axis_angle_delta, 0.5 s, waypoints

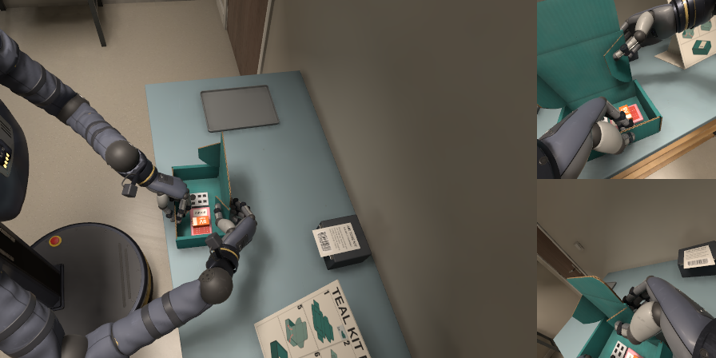R 549 -123 1024, -15 91 -37, 99 16 0, 17, tips 15 21 124, 21 54 124, 4 53 124, -12 54 121, -28 53 109. L 420 -84 916, -3 -40 -92, -100 7 0, 0, tips 16 -39 124, 26 -51 126, 7 -51 125, -10 -43 56, -22 -42 51. Camera 429 -512 1873, 24 45 -86, 96 -25 14

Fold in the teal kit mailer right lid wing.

right position: 1.2 -0.2 -0.6; rotation: 0.08 1.00 -0.04 6.9; gripper: 0.0; thumb: 0.0 1.8 -0.3; index: -0.1 -1.3 -0.3; middle: 0.1 -1.2 -0.3; ring: 0.0 -0.1 -0.1; little: 0.0 -0.4 0.0
left position: -0.1 -0.1 -0.5; rotation: 0.76 0.61 -0.21 0.5; thumb: 0.3 -3.3 -1.7; index: -0.5 1.3 -0.6; middle: -0.3 1.4 -0.9; ring: 0.0 0.1 0.1; little: 0.0 0.0 0.0
